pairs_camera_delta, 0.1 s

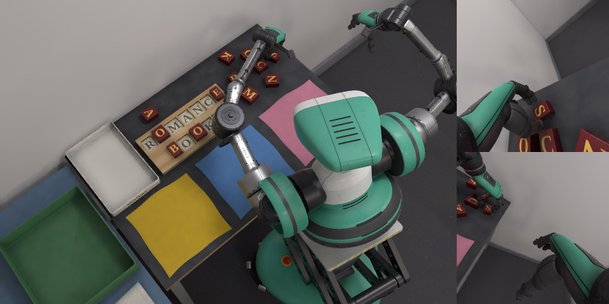R 455 -392 1662, 4 44 90, -47 -79 40, 96, tips 15 -12 123, 21 106 124, 4 106 125, -13 107 122, -28 104 102. L 165 -378 1814, -11 35 93, -54 76 -35, 41, tips 15 -19 124, 24 -75 125, 7 -75 125, -10 -40 66, -22 -39 60. Base. Camera 1520, -4 -44 -90

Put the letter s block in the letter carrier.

R: position x=+0 y=+0 z=+0 | L: position x=+2 y=+0 z=+4 rotation rx=-0.1 ry=+0.6 rz=+0.2 grip=+1 thumb thumb_x=+0 thumb_y=+0 thumb_z=+0 index index_x=+0 index_y=+0 index_z=+0 middle middle_x=+0 middle_y=+0 middle_z=+0 ring ring_x=+0 ring_y=+0 ring_z=-1 little little_x=+0 little_y=+0 little_z=+0
